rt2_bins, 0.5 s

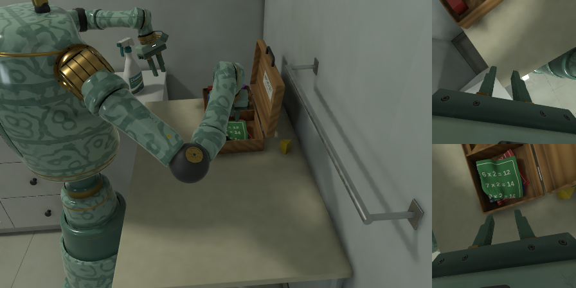R 436 -282 171, 27 33 -91, 78 -63 0, 40. L 438 160 174, 12 -20 -97, -98 -18 -8, 30. Base. Camera -180 -1045 805, 47 64 -60, 79 -61 -4

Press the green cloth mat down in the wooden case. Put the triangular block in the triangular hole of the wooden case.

0 116 115 128 128 127 118 162 128 128 128 128 128 128 186 127 124 139
